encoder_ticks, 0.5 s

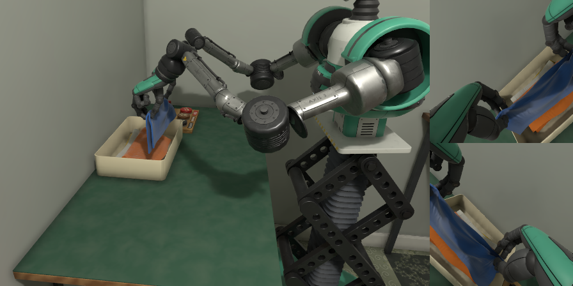R joints 48 31 -30 98 32 -87 24, 584 -182 201, 1 -2 -100, 99 12 0, 4, tips 17 41 122, 24 62 125, 6 60 125, -10 43 56, -22 42 51. L joints 66 17 -56 84 35 -81 40, 596 7 201, 0 0 -100, -98 21 0, 4, tips 16 -41 122, 24 -60 125, 6 -60 124, -10 -43 56, -22 -42 51. Torso joints 299. Base. Camera 396 909 557, 0 -90 -44, -100 -2 4
2591,2397,1702,3167,2416,1063,2321,4,17,41,122,24,62,125,6,60,125,-10,43,56,-22,42,51,2803,2241,1407,3009,2448,1125,2498,4,16,-41,122,24,-60,125,6,-60,124,-10,-43,56,-22,-42,51,299,0,0,2048

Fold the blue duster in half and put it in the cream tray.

2535,2428,1715,3161,2420,1120,2302,0,17,51,119,23,55,122,6,53,122,-10,43,56,-21,41,51,2784,2213,1366,2980,2416,1168,2531,0,16,-50,118,22,-53,123,6,-54,122,-11,-44,55,-21,-41,52,298,0,0,2048
